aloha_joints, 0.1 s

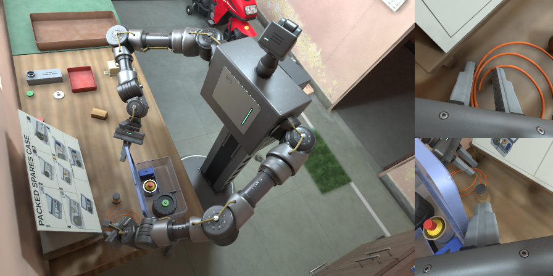R joints 66 46 -96 122 -13 -38 -98, 524 -105 163, 58 57 -57, 70 -71 0, 0. L joints 75 15 -113 55 -28 15 -109, 670 90 16, 21 -51 -84, -92 -38 0, 26. Torso joints 780. Base. Camera 761 367 1169, -49 -32 -81, -78 57 26
[1.300, 0.265, -1.978, 0.960, -0.486, 0.259, -1.905, 0.24, 1.156, 0.808, -1.681, 2.131, -0.235, -0.663, -1.711, 0.00, 0.780, 0.000, 0.000, 0.000]

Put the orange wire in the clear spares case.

[1.318, 0.180, -2.045, 0.836, -0.512, 0.401, -1.993, 0.24, 1.157, 0.808, -1.680, 2.130, -0.236, -0.662, -1.710, 0.00, 0.780, 0.000, 0.000, 0.000]
